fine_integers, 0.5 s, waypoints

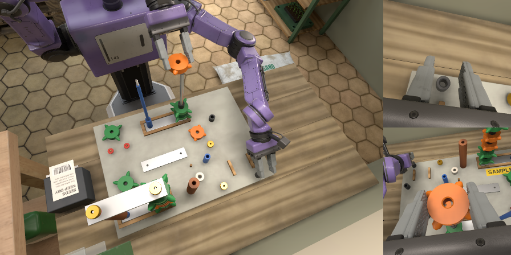R 442 83 358, 77 -1 -64, -1 -100 0, 53. L 772 266 90, 77 -5 -64, -6 -100 0, 35. Base. Camera 785 -66 786, -34 22 -91, 42 91 6
44233,8271,35850,28408,-157,13240,5334,77161,26629,9032,28190,-877,13188,3542,0,0,0

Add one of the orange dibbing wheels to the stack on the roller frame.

43757,9757,35336,28232,-827,13138,4340,77161,26533,9056,28192,-889,13194,3542,0,1,-1
